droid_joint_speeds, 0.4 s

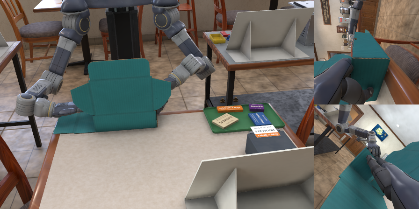R joints 38 45 -37 59 98 -99 -93, 514 -160 753, 7 57 -82, -10 82 56, 29, tips 55 104 74, 27 143 97, 4 153 102, -18 145 97, -40 124 84. L joints 55 41 -66 99 80 -61 -93, 532 102 793, 68 -25 -69, 17 97 -18, 14, tips 16 -35 123, 22 -65 125, 4 -64 124, -12 -62 121, -28 -63 109. Torso joints 410. Base. Camera 1588 30 1428, -86 7 -50, 10 99 -4

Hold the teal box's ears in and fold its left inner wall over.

[0.00, 0.00, 0.00, 0.00, 0.00, 0.00, 0.00, 0.73, 0.000, 0.000, 0.000, -0.002, -0.004, 0.003, 0.000, 0.000, 0.000, 0.000, 0.000, 0.000, 0.000, -0.004, 0.001, -0.01, 0.00, 0.04, -0.04, 0.10, -0.03, -0.06, 1.00, 0.003, -0.011, -0.005, -0.002, 0.007, -0.001, 0.002, 0.006, -0.001, 0.000, 0.000, 0.000, -0.002, 0.006, 0.000, 0.000, 0.000, 0.000, 0.000]
